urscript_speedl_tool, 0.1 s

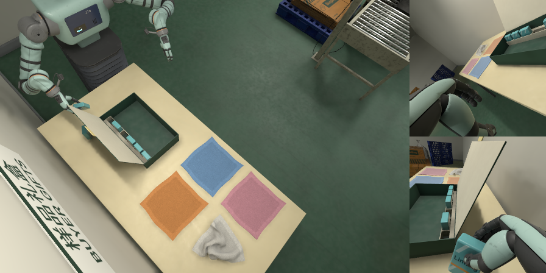R -574 1087 638, 52 81 28, 24 17 -96, 19, tips 12 23 104, 18 55 105, 4 54 105. L -137 1055 968, 8 99 -15, -47 17 87, 43, tips 13 -11 104, 18 -67 105, 3 -67 105. Base. Camera 1257, 7 91 41, 100 -7 0

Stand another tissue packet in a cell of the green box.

speedl(in_tool([0.076, -0.058, 0.088, 0.28, 0.11, -0.15]), a=5) # right
rq_move(241) # right
set_thumb([0.000, 0.000, 0.000]) # right
set_index([0.000, 0.000, 0.000]) # right
set_middle([0.000, 0.000, 0.000]) # right
speedl(in_tool([0.000, 0.000, 0.000, 0.00, 0.00, 0.00]), a=5) # left
rq_move(118) # left
set_thumb([0.000, 0.000, 0.000]) # left
set_index([0.000, 0.000, 0.000]) # left
set_middle([0.000, 0.000, 0.000]) # left
set_base([0.000, 0.000, 0.00])
